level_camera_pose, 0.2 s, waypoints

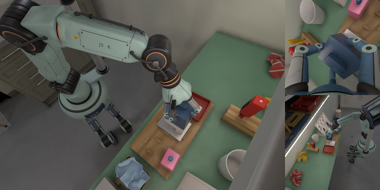R 100 482 188, 37 88 -29, -68 47 56, 65, tips 0 -27 145, 42 24 146, -39 22 146. Base. Camera 722, -11 87 48, 99 12 0
R525620297537588471432547556065t500500500i500500500m500500500 B500500500

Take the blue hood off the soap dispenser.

R525618297538588471432548556050t500527487i458477483m541479482
